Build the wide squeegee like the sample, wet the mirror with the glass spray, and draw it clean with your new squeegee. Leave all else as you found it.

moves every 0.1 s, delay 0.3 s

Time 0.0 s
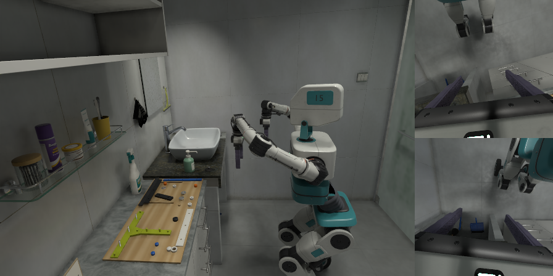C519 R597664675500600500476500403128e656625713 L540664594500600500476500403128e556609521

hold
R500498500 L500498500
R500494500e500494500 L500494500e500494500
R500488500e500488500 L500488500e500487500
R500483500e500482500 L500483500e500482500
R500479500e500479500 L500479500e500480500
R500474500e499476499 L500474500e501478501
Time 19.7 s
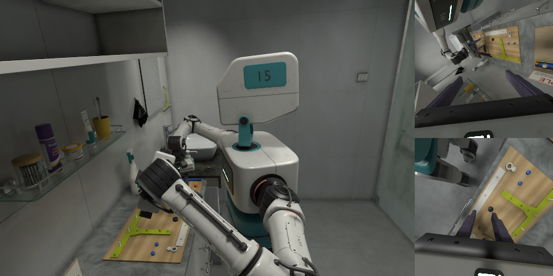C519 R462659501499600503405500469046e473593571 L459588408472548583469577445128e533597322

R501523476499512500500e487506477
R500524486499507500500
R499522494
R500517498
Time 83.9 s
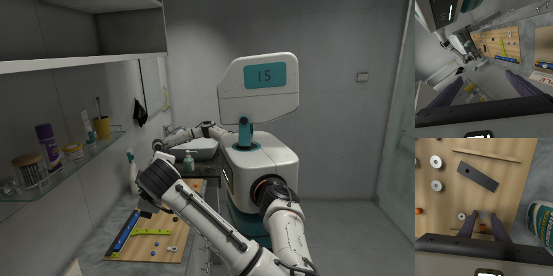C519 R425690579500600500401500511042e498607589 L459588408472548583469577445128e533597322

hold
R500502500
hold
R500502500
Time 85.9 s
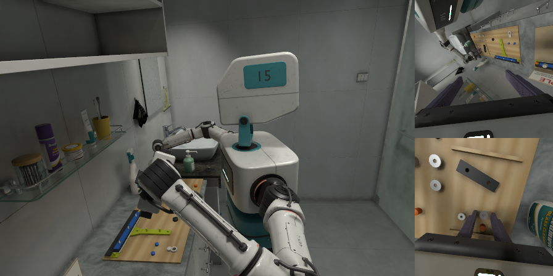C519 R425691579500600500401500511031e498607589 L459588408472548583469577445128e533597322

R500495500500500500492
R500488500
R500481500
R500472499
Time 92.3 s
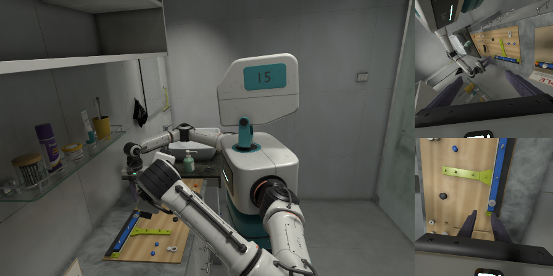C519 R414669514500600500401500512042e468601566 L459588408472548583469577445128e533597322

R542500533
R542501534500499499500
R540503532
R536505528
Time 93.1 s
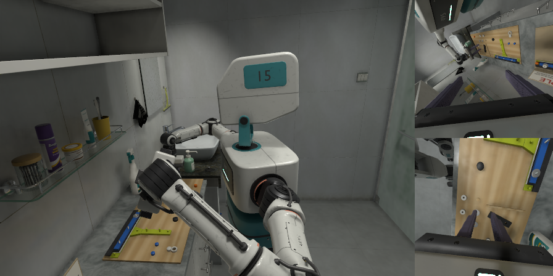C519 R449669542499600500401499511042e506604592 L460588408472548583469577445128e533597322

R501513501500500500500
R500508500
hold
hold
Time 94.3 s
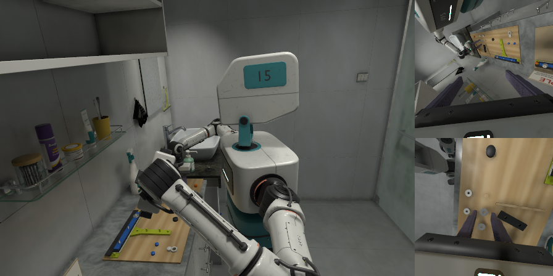C519 R455684546500600500401500511042e512606594 L459588408472548583469577445128e533596322

R500504500
R500502500
hold
hold
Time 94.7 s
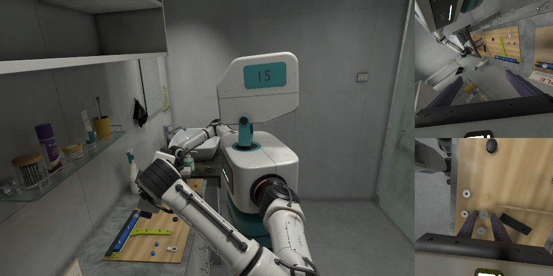C519 R455689546500600500401500511042e511606594 L459588408472548583469577445128e533596322

R500500500500500500479
hold
hold
hold
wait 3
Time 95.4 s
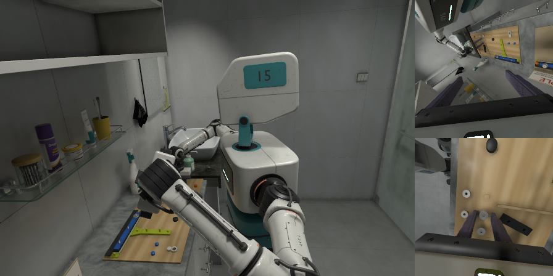C519 R455689546500600500401500511042e511607593 L459588408472548583469577445128e533596322

R500498500500500500492
R500495500
R500488500
R500480499
R500471499
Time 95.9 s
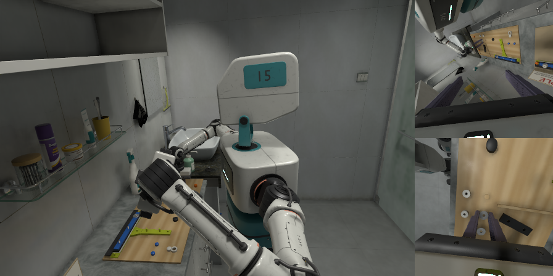C519 R455689546500600500401500511027e511606594 L459588408472548583469577445128e533596322

R498466497
R494469491
R489475483
R482483474
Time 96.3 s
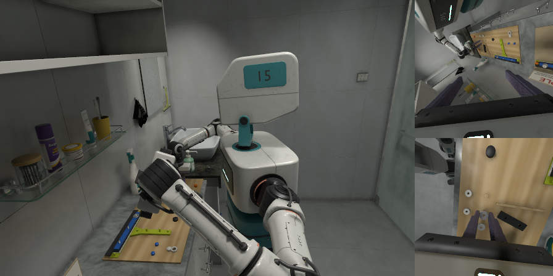C519 R455680546500600500401500511027e512606594 L459588408472548583469577445128e533596322

R477490465e457494484 Le500501500
R473496458e452493478
R470499455e452495474
R470501455e454496469
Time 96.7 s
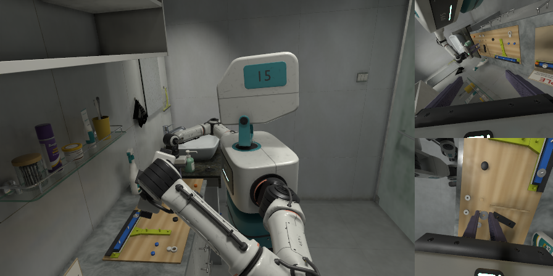C519 R450669539500600500401500511027e504605591 L460588408472548583469577445128e533596322

R471500455
R471500455
R470500454
R470500454
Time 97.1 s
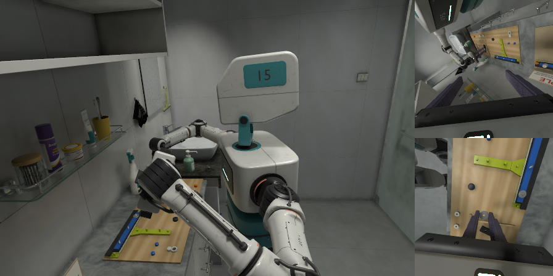C519 R437668520501600500401501511027e482602580 L459588408472548583469577445128e533597322

R471500454
R471500455
R470500455
R470500455
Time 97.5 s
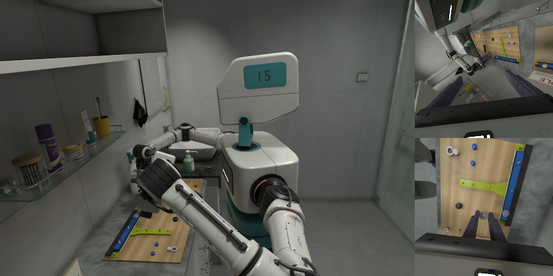C519 R424668500501600500401501511027e465602563 L459588408472548583469577445128e533597322

R470500456
R472502459
R475505463
R481510472
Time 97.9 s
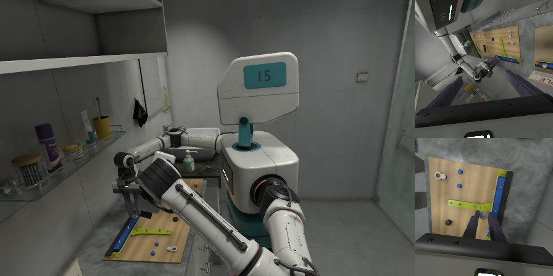C519 R411668480501600500401501511027e455602541 L459588408472548583469577445128e533597322

R487516482
R492519491
R496519497
R499515500
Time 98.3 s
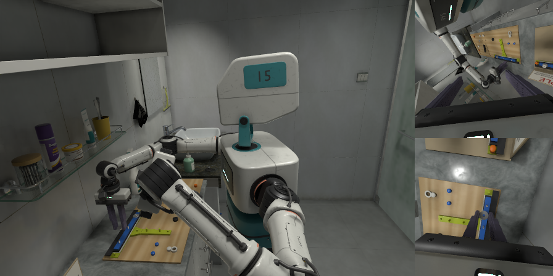C519 R401670464501600500401501511027e451603520 L459588408472548583469577445128e533597322

R499511501
R499506501
R500503500
hold
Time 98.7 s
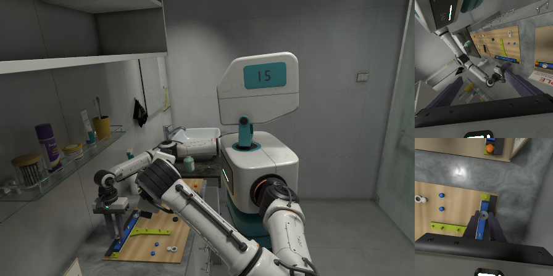C519 R399678462500600500401500511027e451607516 L459588408472548583469577445128e533597322

hold
hold
R500500500500501500500
R501502500
R501504501
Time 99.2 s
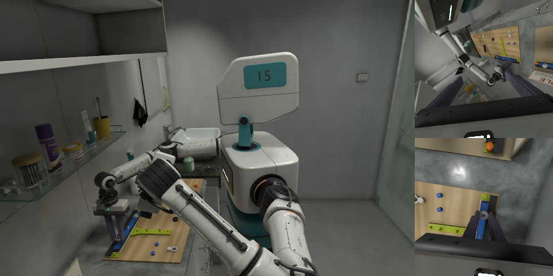C519 R399680462500600500401500511027e451608516 L459588408472548583469577445128e533597322

R501505501
R500505500
R500505499
R500506499
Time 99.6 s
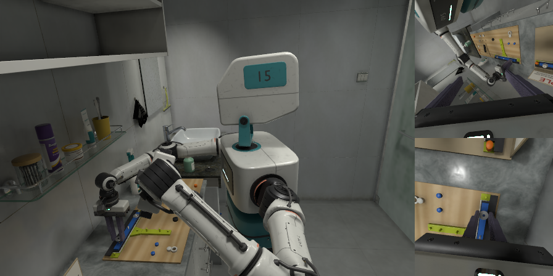C519 R399681462500600500401500512027e451608516 L459588408472548583469577445128e533597322

R500506500
R500505500
R500505500
R500505500
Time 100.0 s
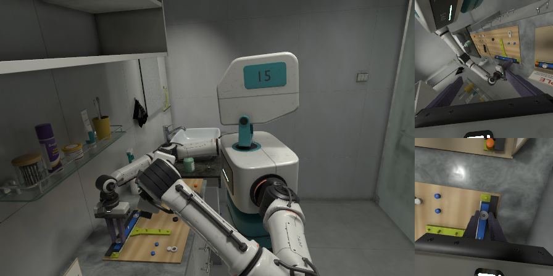C519 R399683462500600500401500512027e451609516 L459588408472548583469577445128e533597322

R500505500
R500503500
hold
hold
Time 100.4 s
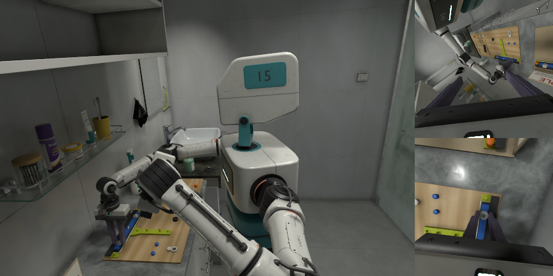C519 R399686462500600500401500512027e451611516 L459588408472548583469577445128e533597322

R500502500500500500510
R500502500500500500509
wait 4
R500498501
R500496501
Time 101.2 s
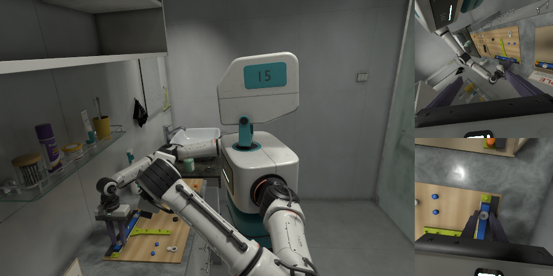C519 R399686462500600500401500512037e451611516 L460588408472548583469577445128e533597322

R499491500
R500485499
R501477500
R502471503
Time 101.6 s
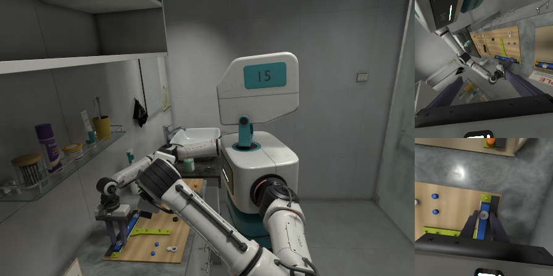C519 R399686462500600500401500512036e451611516 L459588408472548583469577445128e533597322

R505470508500500500506
R509475517
R515483527
R520491536
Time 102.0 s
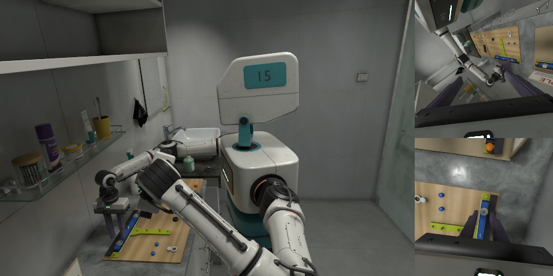C519 R399678462500600500401500512036e451606518 L459588408472548583469577445128e533597322

R524497542e510495551
R526500546
R527501547
R527501547
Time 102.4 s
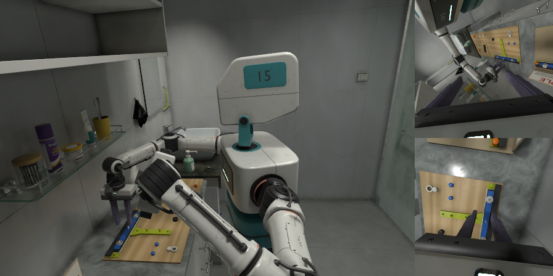C519 R404668471499600500401499512042e452602533 L459588408472548583469577445128e533597322

R527501547
R527501548
R527501548
R527501547
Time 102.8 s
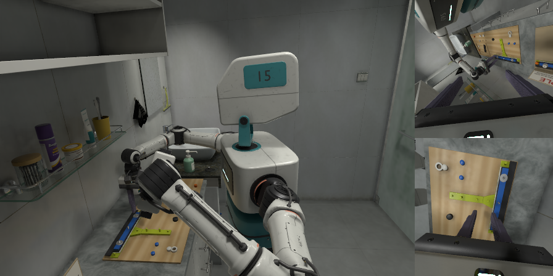C519 R417668493499600499401499512042e461601555 L459588408472548583469577445128e533597322

R527501547
R527500547
R527500547
R527500547
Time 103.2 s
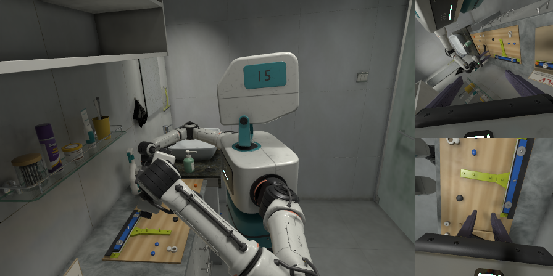C519 R429668514499600499401499512042e475602574 L459588408472548583469577445128e533597322

R527501547
R527501546
R525502544
R522504540
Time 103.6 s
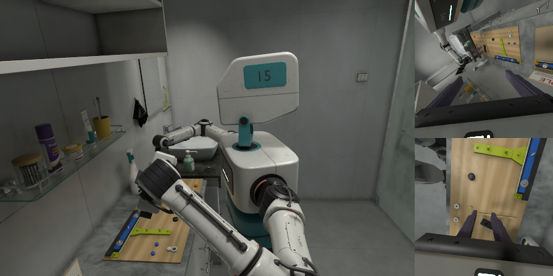C519 R440668531499600499401499512042e495604588 L459588408472548583469577445128e533597322

R518509532
R513516522501499499500
R507519513
R503518506
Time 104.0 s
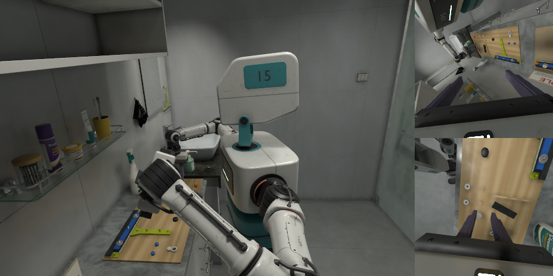C519 R453669553499600499401499512042e516605594 L460588408472548583469577445128e533597322

R501514502
R500508500
R499503499
hold
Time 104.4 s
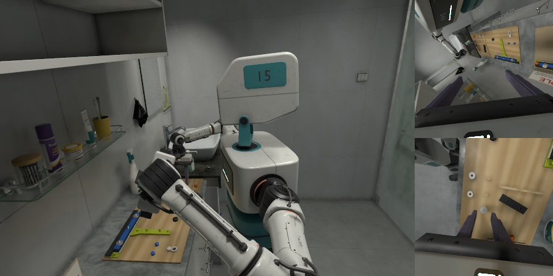C519 R457676560500600500401500511042e523605595 L459588408472548583469577445128e533597322

R500500500
hold
hold
R500504500
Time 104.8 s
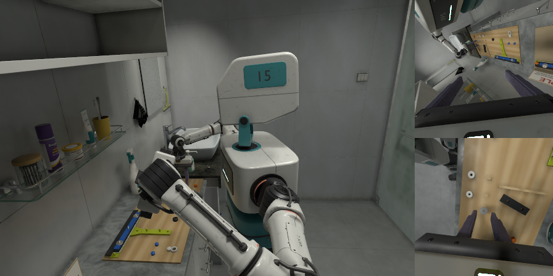C519 R457679560500600500401500511042e522605595 L459588408472548583469577445128e533597322

R500509500
R500516500
R500520500
R500518500
R500513500
R500508500
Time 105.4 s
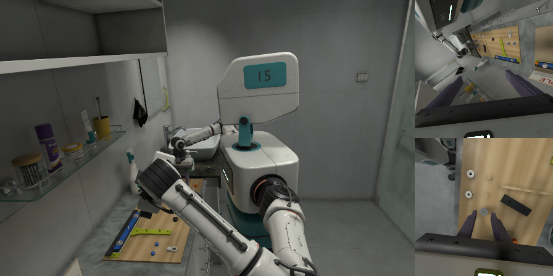C519 R457683560500600500401500511042e522605595 L459588408472548583469577445128e533597322

R500505500
hold
R500500500
R500499500500500501479
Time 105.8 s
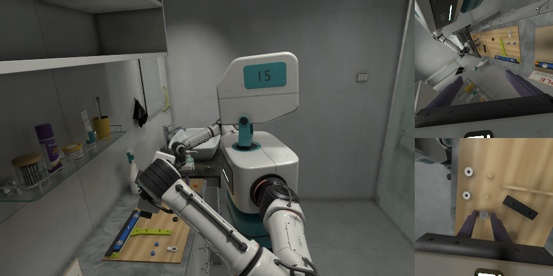C519 R457689560500600500401500511042e521605595 L459588408472548583469577445128e533597322

hold
R500500500
hold
hold
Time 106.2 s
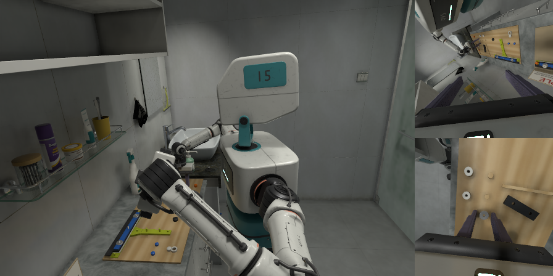C519 R457689560500600500401500511042e521605595 L459588408472548583469577445128e533597322

hold
R500500500500500499492
R500498500
R500495500
R500487500
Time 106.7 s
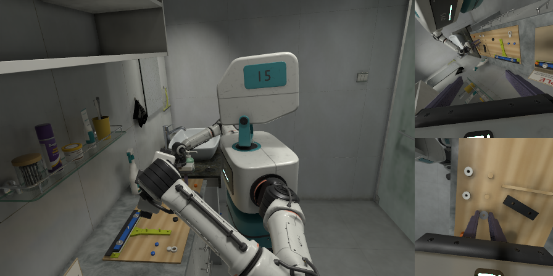C519 R457689560500600500401499511027e521605595 L459588408472548583469577445128e533597322

R500479500
R499470499
R498465497
R493468490
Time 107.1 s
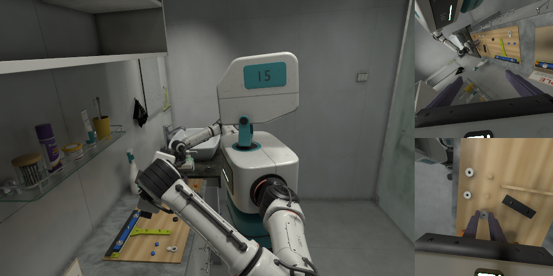C519 R457685560500600500401500511027e521605595 L459588408472548583469577445128e533597322

R486475481
R479485471
R474493463
R470498458e452495485 Le501500500
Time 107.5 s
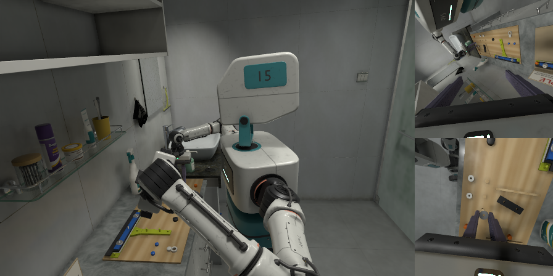C519 R455673558500600500401500511027e520605595 L460588408472548583469577445128e533597322

R469499456e451492480
R468499455
R469501455499500501500
R468500455
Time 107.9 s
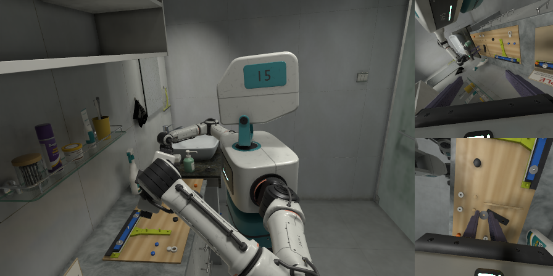C519 R442668540501600500401501511027e501604591 L459588408472548583469577445128e533597322

R468500455
R468500455
R468500455
R468499456e468496457
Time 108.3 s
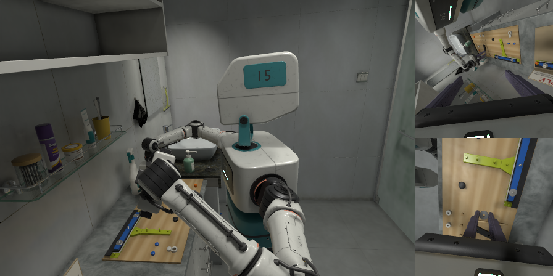C519 R430668523501600500401501511027e481602579 L459588408472548583469577445128e533597322

R469500456e472497456
R470501458e477498457
R472504462500501501500
R478510470
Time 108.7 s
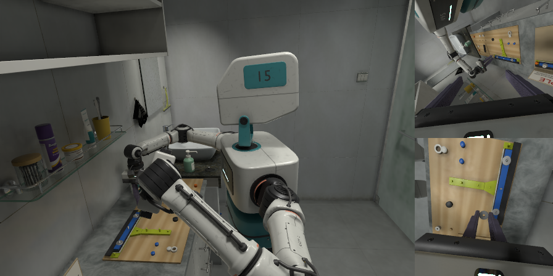C519 R414668501501600500401501511027e464602561 L459588408472548583469577445128e533597322

R485515479
R491519490
R496520496
R499516499
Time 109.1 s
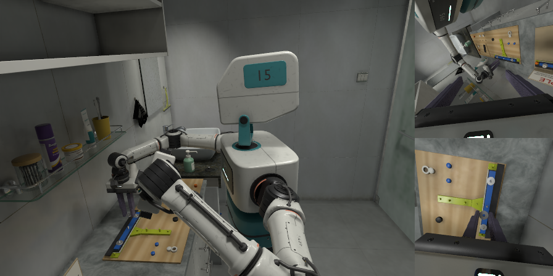C519 R403671486501600500401501512027e455602542 L459588408472548583469577445128e533596322

R500511500
R500506500
R500503501
hold
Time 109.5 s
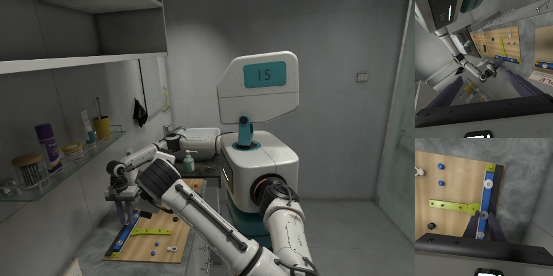C519 R402678484500600500401500512027e454606538 L459588408472548583469577445128e533596322

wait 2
R500501499
R499502499500499500500
R499504499
R500505500
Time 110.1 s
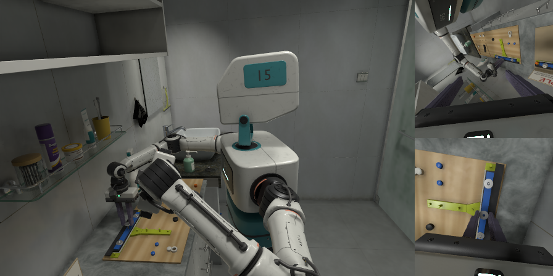C519 R402680485500600500401500512027e454607539 L459588408472548583469577445128e533596322

R500506500
R500505500
R500505500
R500505500
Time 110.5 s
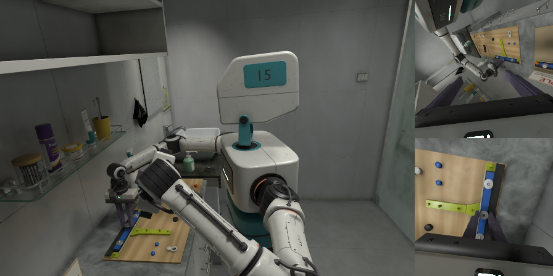C519 R402681484500600500401500511027e454607538 L459588408472548583469577445128e533596322

R500506500
R500506500
R500505500
R500505500
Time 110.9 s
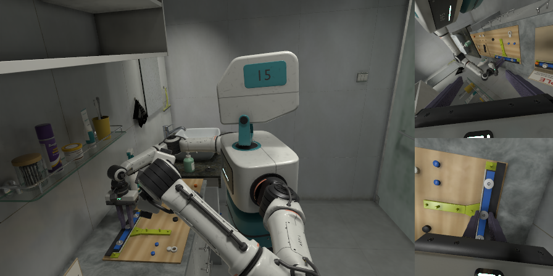C519 R402684484500600500401500511027e454608538 L459588408472548583469577445128e533596322

hold
R500502500
hold
hold
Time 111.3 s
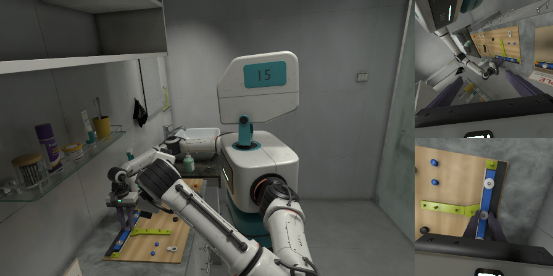C519 R402686484500600500401500511027e454609538 L459588408472548583469577445128e533596322

R500500500
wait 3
R500500500500500500510 L499502502
R500500500500500500509 L499504504499500501460
L497511510497501503460
R500498500 L494518517496502506460
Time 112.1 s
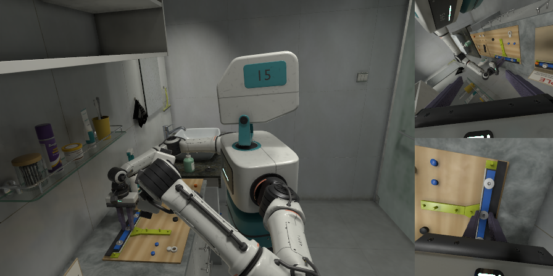C519 R402686484500600500401500511027e454609538 L459588408472548583469577445128e533597322

R500491500 L491526525494502508500
R500483500 L489532530493502510460
R501476501 L489536533492502511460
R503471502 L488538534491502511460
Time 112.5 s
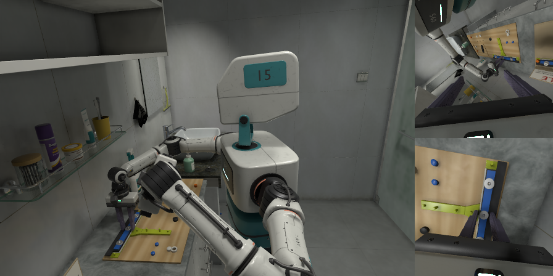C519 R402685484500600500401500511036e454609538 L458592412471550582464574443120e532597322

R508472506 L487538535491502511460
R515477511 L487538536491502511460e473496508
R525486518 L488538536491503512500
R533492524 L488537535491503512500
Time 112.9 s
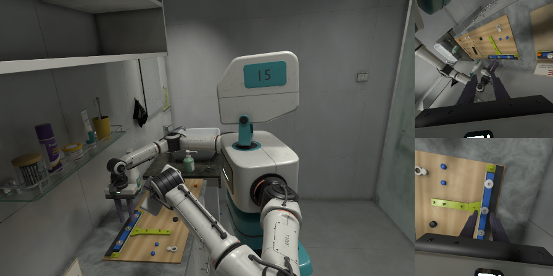C519 R403674485500600500401500511036e454605539 L453610428465555576450558435029e525598324

R538496528 L487537535491502511500
R541499530 L487537535491502511500
R543501531 L487538535492502512500
R543501531 L486538535492502512500
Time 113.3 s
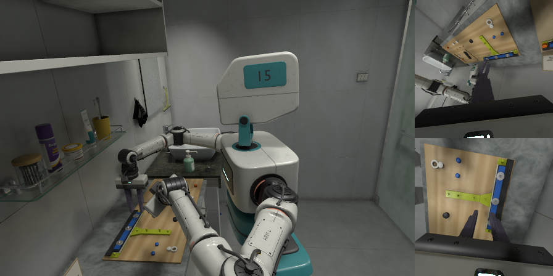C519 R414668493499600500401499511036e459602551 L448626444458558570439539431000e511597329

R543501531e531498536 L486537535491502511500
R543501531 L486536534491502511500
R543500531 L487535530493501510500
R543501531 L487534526494500508500
